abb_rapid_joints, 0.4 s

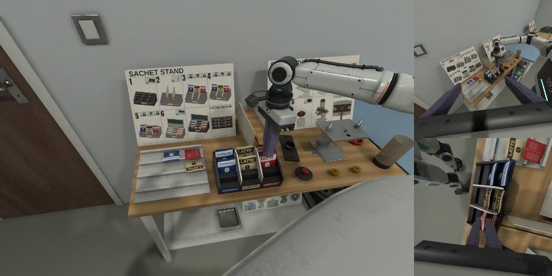R joints 65 78 -71 100 90 -92 133, 376 -435 111, -15 5 -99, 92 -36 -16, 14. L joints 68 45 -12 136 -76 89 25, 333 82 462, 34 -78 -53, -90 -43 7, 128. Torso joints 398. Base. Camera 139 -44 571, 60 -39 -70, -54 -84 0
T_ROB_R: MoveAbsJ [65.0,77.7,-71.2,99.9,90.0,-92.3,132.7], vmax, fine, tool0;
T_ROB_R: g_MoveTo 14.4;
T_ROB_L: MoveAbsJ [67.6,44.7,-11.8,135.6,-75.6,89.4,24.8], vmax, fine, tool0;
T_ROB_L: g_MoveTo 128.0;
Set_torso [398.2];
Set_base [0.0,0.0,0.0];

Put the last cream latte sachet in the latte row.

T_ROB_R: MoveAbsJ [70.4,77.5,-73.1,110.9,84.6,-90.0,114.3], vmax, fine, tool0;
T_ROB_R: g_MoveTo 22.4;
T_ROB_L: MoveAbsJ [67.7,44.7,-11.8,135.5,-75.6,89.5,24.8], vmax, fine, tool0;
